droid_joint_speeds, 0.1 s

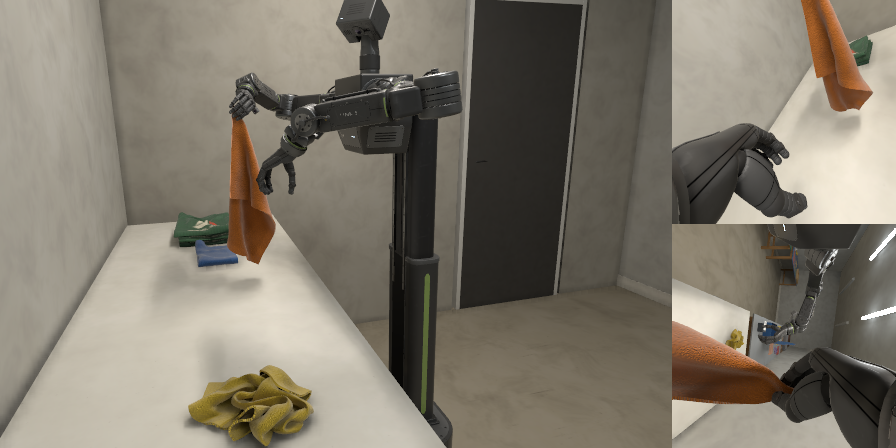R joints 81 65 -67 122 117 -43 -83, 468 -96 1350, 66 43 -61, -46 88 12, 0, tips 16 38 102, 17 53 105, 2 49 105, -11 44 102, -23 46 92. L joints 52 92 -62 128 93 -43 0, 399 284 1176, -7 -12 -99, -82 58 -1, 45, tips 13 -11 105, 18 -68 106, 3 -68 105, -10 -69 102, -23 -70 92. Torso joints 934. Base. Camera 588 1440 1372, -27 -93 -24, -96 28 -2

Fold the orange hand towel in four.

[0.24, 0.00, -0.24, 0.17, -0.78, 0.13, 1.22, 1.00, 0.000, 0.000, 0.000, 0.000, 0.000, 0.000, 0.000, 0.000, 0.000, 0.000, 0.000, 0.000, 0.000, 0.000, 0.000, -0.08, -0.06, -0.08, -0.07, 0.04, 0.14, 0.12, 0.43, 0.000, 0.000, 0.000, 0.000, 0.000, 0.000, 0.000, 0.000, 0.000, 0.000, 0.000, 0.000, 0.000, 0.000, 0.000, 0.000, 0.000, 0.000, 0.00]
